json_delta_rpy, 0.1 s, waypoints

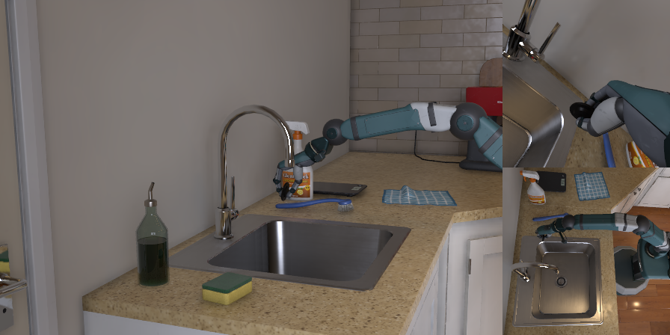R 814 -23 999, 17 -1 -99, 99 -4 17, 6, tips 16 39 123, 21 59 125, 4 61 125. Camera 186 1733 1387, 38 -91 -16, -92 -39 -1

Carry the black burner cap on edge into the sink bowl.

{"arm": {"position": {"x": -23.1, "y": 90.4, "z": -34.4}, "rotation": {"roll": 0.1, "pitch": 3.4, "yaw": 4.0}, "grip": 0.00, "thumb": {"thumb_x": 0.9, "thumb_y": 12.6, "thumb_z": -4.9}, "index": {"index_x": -0.4, "index_y": -10.8, "index_z": -4.0}, "middle": {"middle_x": 0.2, "middle_y": -4.8, "middle_z": -2.4}}}
